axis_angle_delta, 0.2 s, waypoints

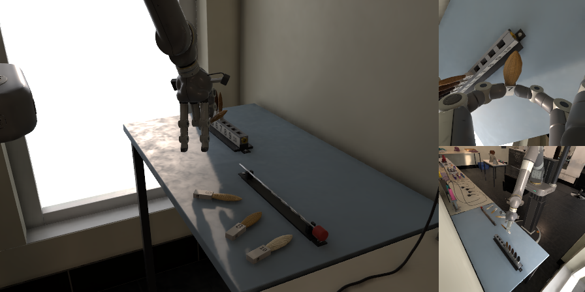R 628 209 97, 37 15 -92, -66 -65 -37, 13, tips 0 -22 158, 30 125 156, 0 14 160, -30 126 155. Camera 130 -786 500, 43 81 -40, 88 -48 -2

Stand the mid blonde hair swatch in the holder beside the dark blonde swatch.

position: 0.9 0.0 0.3; rotation: -0.63 -0.64 0.43 9.4; gripper: 0.0; thumb: 0.0 0.8 -0.4; index: 0.0 0.2 -0.2; middle: 0.0 -1.3 -0.7; ring: 0.0 0.0 0.0
